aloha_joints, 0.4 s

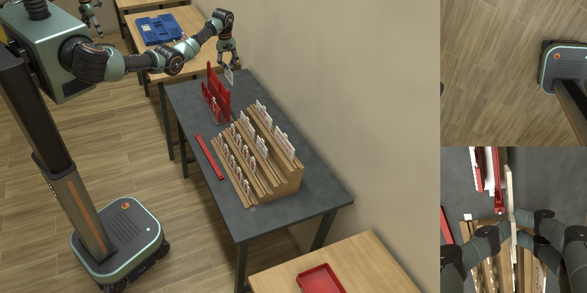R joints 62 -4 43 -5 -100 26, 709 -212 1142, 11 -5 -99, 91 -40 12, 0, tips 0 -9 145, 12 7 146, -12 7 147. L joints 7 74 109 -103 102 -72, 418 478 1179, 0 0 -100, 0 -100 0, 126, tips 0 75 145, 12 -74 147, -12 -74 147. Torso joints 891. Base. Camera -277 -1146 1983, 49 50 -71, 71 -71 0
[0.129, 1.291, 1.895, -1.797, 1.781, -1.253, 1.00, 0.000, 0.075, 0.145, 0.012, -0.074, 0.147, -0.012, -0.074, 0.147, 1.089, -0.064, 0.759, -0.088, -1.737, 0.448, 0.00, 0.000, -0.009, 0.145, 0.012, 0.007, 0.146, -0.012, 0.007, 0.147, 0.891, 0.000, 0.000, 0.000]

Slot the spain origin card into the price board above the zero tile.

[0.130, 1.289, 1.897, -1.797, 1.784, -1.250, 1.00, 0.000, 0.075, 0.145, 0.012, -0.074, 0.147, -0.012, -0.074, 0.147, 1.103, -0.122, 0.600, -0.116, -1.593, 0.510, 0.00, 0.000, -0.002, 0.142, 0.012, 0.001, 0.144, -0.012, 0.001, 0.144, 0.891, 0.000, 0.000, 0.000]
